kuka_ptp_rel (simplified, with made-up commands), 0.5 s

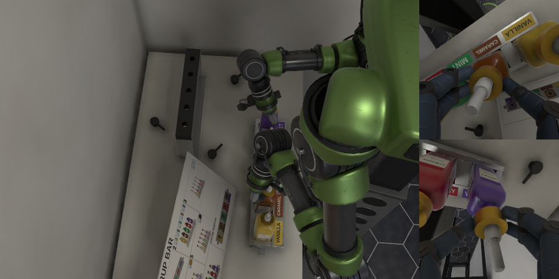R joints -24 -23 118 34 -112 95, 217 -119 192, -17 -24 -96, 56 -82 10, 31, tips 0 -24 144, 12 23 146, -12 25 146. L joints -51 -34 125 -25 -111 -72, 164 140 188, -21 -8 -97, 40 90 -16, 32, tips 0 23 144, 12 -26 146, -12 -25 146. Torso joints 837. Base. Camera 176 617 1548, 13 -39 -91, -96 -29 -1

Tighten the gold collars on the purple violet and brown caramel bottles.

R: PTP_REL {A1 11.79, A2 -7.94, A3 4.69, A4 1.73, A5 24.93, A6 28.43}
R: GRIP(15.2)
R: SET_thumb({thumb_x 0.0, thumb_y 0.5, thumb_z -0.5})
R: SET_index({index_x 0.0, index_y -0.5, index_z -0.3})
R: SET_middle({middle_x 0.0, middle_y -0.4, middle_z -0.3})
L: PTP_REL {A1 -13.06, A2 -4.29, A3 1.85, A4 -5.51, A5 21.49, A6 -32.70}
L: GRIP(16.2)
L: SET_thumb({thumb_x 0.0, thumb_y -3.2, thumb_z -0.8})
L: SET_index({index_x 0.0, index_y 4.3, index_z -0.8})
L: SET_middle({middle_x 0.0, middle_y 3.1, middle_z -0.8})
